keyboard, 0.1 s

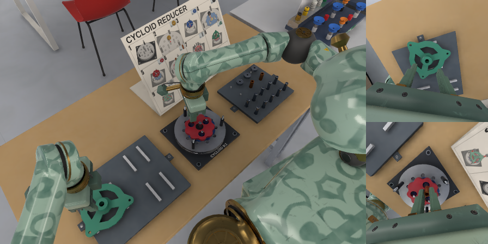R 16 658 464, 0 100 0, -28 0 96, 13. L -246 637 198, -1 100 0, -20 0 98, 50. Base. Camera 754, -2 83 56, 100 2 0

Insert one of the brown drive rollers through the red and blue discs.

R> f5 x5
